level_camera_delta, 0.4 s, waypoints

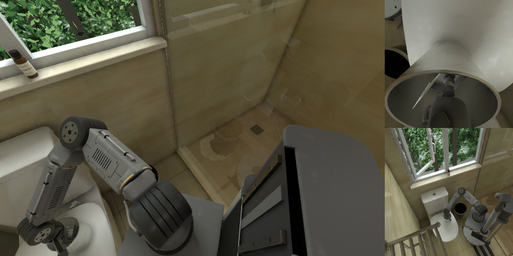R -499 828 90, 0 100 0, -53 0 -85, 0. Camera 897, 0 78 62, 100 0 0

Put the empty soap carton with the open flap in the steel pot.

R500524500500500500500
